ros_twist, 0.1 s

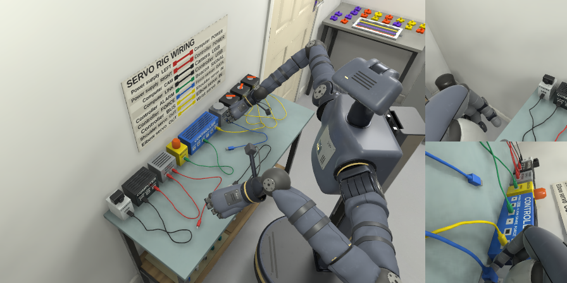R 449 -443 43, 49 -28 -83, 59 81 7, 4, tips 14 31 125, 16 57 126, 6 45 62, -10 43 56, -22 42 51. L 500 261 382, 22 -41 -88, -91 -42 -3, 9, tips 16 -30 124, 15 -64 125, 6 -43 74, -10 -40 66, -22 -39 59. Base. Camera 493 768 1172, 3 -68 -73, -100 -4 0

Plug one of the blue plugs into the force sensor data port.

right_twist: {linear: {x: 0.007, y: -0.005, z: -0.004}, angular: {x: 0.00, y: 0.00, z: 0.00}}
right_gripper: {position: 0.000}
right_thumb: {thumb_x: 0.000, thumb_y: 0.000, thumb_z: 0.000}
right_index: {index_x: 0.000, index_y: 0.000, index_z: 0.000}
right_middle: {middle_x: 0.000, middle_y: 0.000, middle_z: 0.000}
right_ring: {ring_x: 0.000, ring_y: 0.000, ring_z: 0.000}
right_little: {little_x: 0.000, little_y: 0.000, little_z: 0.000}
left_twist: {linear: {x: 0.000, y: 0.000, z: 0.000}, angular: {x: 0.00, y: 0.00, z: 0.00}}
left_gripper: {position: 0.009}
left_thumb: {thumb_x: 0.000, thumb_y: 0.000, thumb_z: 0.000}
left_index: {index_x: 0.000, index_y: 0.000, index_z: 0.000}
left_middle: {middle_x: 0.000, middle_y: 0.000, middle_z: 0.000}
left_ring: {ring_x: 0.000, ring_y: 0.000, ring_z: 0.000}
left_little: {little_x: 0.000, little_y: 0.000, little_z: 0.000}
cmd_vel: {linear: {x: 0.000, y: 0.000}, angular: {z: 0.00}}
